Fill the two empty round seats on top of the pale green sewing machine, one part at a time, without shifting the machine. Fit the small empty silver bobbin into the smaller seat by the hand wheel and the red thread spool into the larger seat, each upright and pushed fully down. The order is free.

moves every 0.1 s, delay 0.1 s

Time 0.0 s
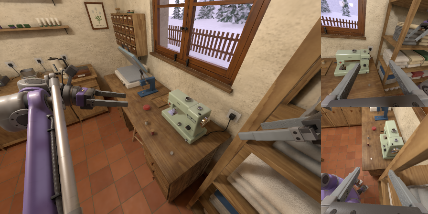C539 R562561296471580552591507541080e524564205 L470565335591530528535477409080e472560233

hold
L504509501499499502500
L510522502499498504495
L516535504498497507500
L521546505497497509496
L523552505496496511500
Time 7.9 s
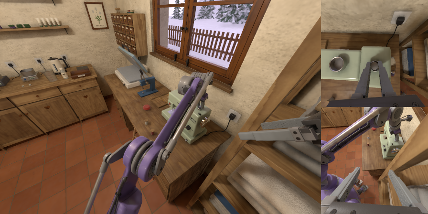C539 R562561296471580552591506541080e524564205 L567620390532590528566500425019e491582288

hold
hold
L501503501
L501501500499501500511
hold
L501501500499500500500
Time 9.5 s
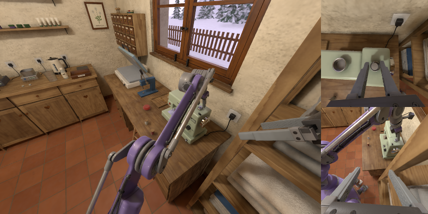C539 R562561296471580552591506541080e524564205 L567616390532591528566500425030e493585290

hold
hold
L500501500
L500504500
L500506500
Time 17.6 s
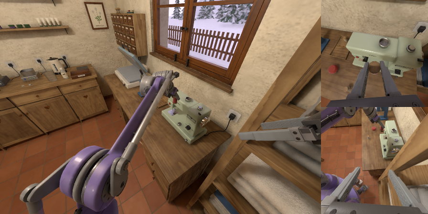C539 R562561296471580552591506541080e524564205 L530608400539578549578500438029e472567272

L529496505500503499500
L515499502
L504500501
hold
hold
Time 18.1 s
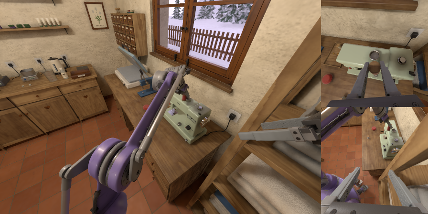C539 R562561296471580552591506541080e524564205 L543606403542578547575500434029e477571279

L508500509
L517500519
L522501525
L522501524
L515504516
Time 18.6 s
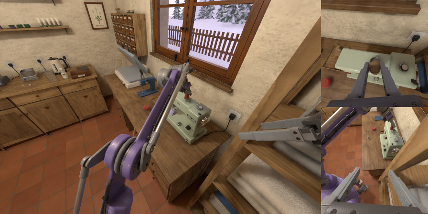C539 R562561296471580552591506541080e523564205 L548606410541578547575500434029e482579289

L507507508
L502508502
L501509500
L500510500
L500510500
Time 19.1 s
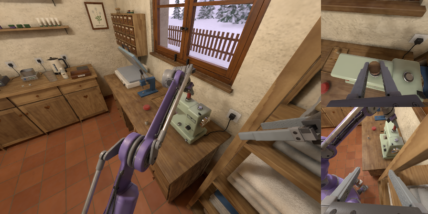C539 R562561296471580552591506541080e524564205 L553609414542578547575500434029e485585294

L500510500
L500509500
L500508500
L500506501
L500504501
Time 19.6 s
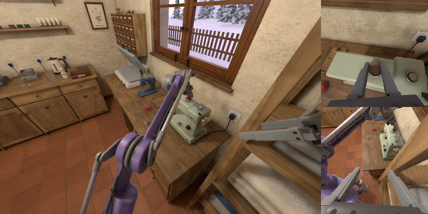C539 R562561296471580552591506541080e524564205 L553614414542578547575500434029e484583293

hold
hold
L500502501
L500501500500500501517
hold
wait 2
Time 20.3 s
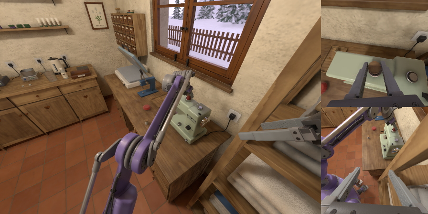C539 R562561296471580552591506541080e524564205 L553615414541578548575500434042e484583292

hold
hold
L496489496
L491478491
L483474481500500500503
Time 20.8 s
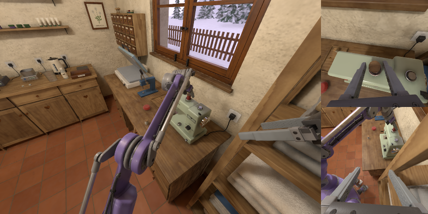C539 R562561296471580552591507541080e523564204 L552611413541578547575500434046e484583292

L476475473500500500505
L470479467
L468483465500500500503
L469486465
L470487467
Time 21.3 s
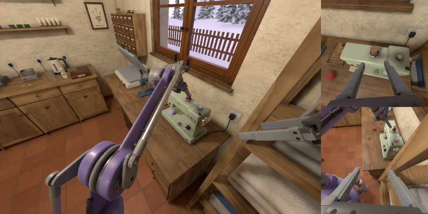C539 R562561296471580552591507541080e524564205 L538600397541578548575500434054e475569275

L476490473
L483493480
L491497490
L497499497
hold
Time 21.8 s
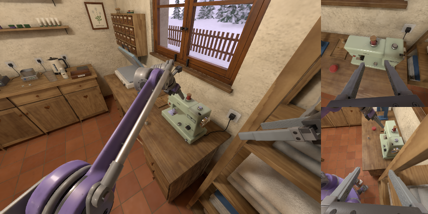C539 R562561296471580552591506541080e524564205 L528596386541578548575500434054e468562261

hold
hold
hold
hold
hold
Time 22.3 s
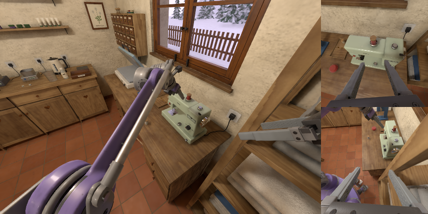C539 R562561296471580552591506541080e524564205 L528596386541578547575500434054e468562260

hold
hold
hold
hold
hold
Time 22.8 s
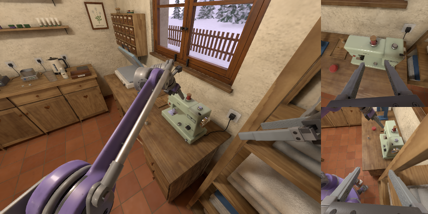C539 R562561296471580552591506541080e524564205 L528596386541578547575500434054e468562260

done
